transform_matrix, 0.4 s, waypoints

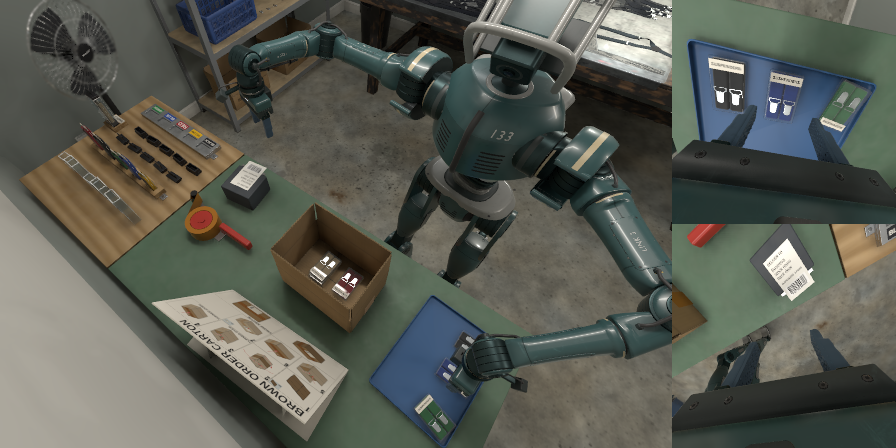R 391 -513 1137, 0 0 -100, -13 -99 0, 71. L 466 328 943, 0 0 -100, 100 10 0, 73. Base. Camera 746 223 1830, -34 -40 -85, -73 68 -3
right matrix: 0.991 -0.135 0.001 0.391 -0.135 -0.991 0.000 -0.513 0.001 0.000 -1.000 1.137; gripper: 0.071
left matrix: -0.098 0.995 0.004 0.466 0.995 0.098 0.003 0.328 0.002 0.004 -1.000 0.943; gripper: 0.073
base: 0.000 0.000 0.000

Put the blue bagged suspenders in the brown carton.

left matrix: -0.115 0.993 0.004 0.462 0.993 0.115 0.003 0.331 0.002 0.004 -1.000 0.881
